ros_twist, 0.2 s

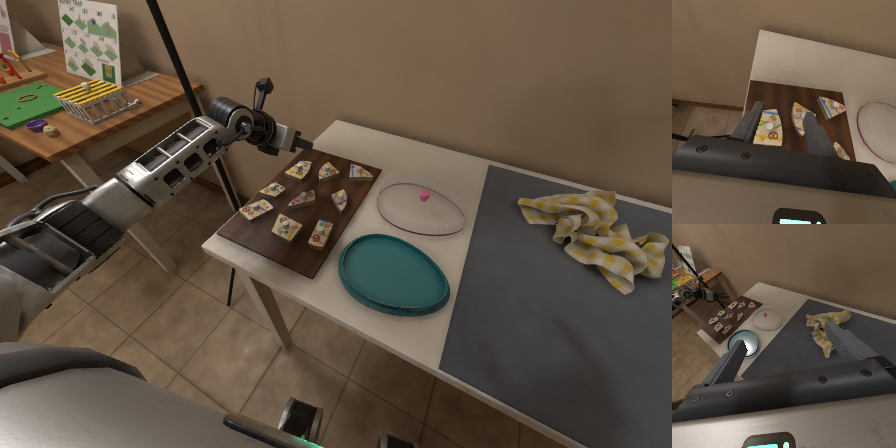R 325 -406 385, 75 49 -44, 54 -84 0, 110. L 642 282 118, 75 -23 -62, -29 -96 0, 56. Base. Head 17 49. Camera 114 22 476, 62 19 -76, 29 -96 0

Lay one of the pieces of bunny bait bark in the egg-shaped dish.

right_twist: {linear: {x: 0.000, y: 0.000, z: 0.000}, angular: {x: 0.00, y: 0.00, z: 0.00}}
right_gripper: {position: 0.110}
left_twist: {linear: {x: 0.038, y: 0.038, z: -0.140}, angular: {x: 0.03, y: 0.02, z: 0.21}}
left_gripper: {position: 0.056}
cmd_vel: {linear: {x: 0.000, y: 0.000}, angular: {z: 0.00}}
head: {pan: 0.00, tilt: 0.00}
